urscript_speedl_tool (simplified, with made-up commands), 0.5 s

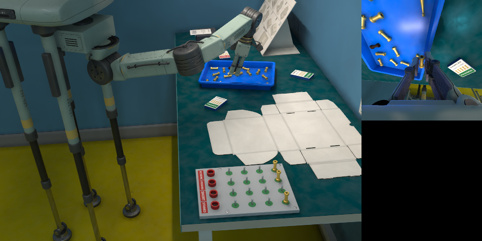R 183 749 1590, -24 96 14, -7 12 -99, 13. Base. Camera 839, -3 53 85, 100 7 0

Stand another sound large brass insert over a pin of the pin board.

speedl(in_tool([0.013, 0.269, -0.094, 0.36, 0.44, -0.17]), a=5)
rq_move(238)
set_base([0.000, 0.000, 0.000])
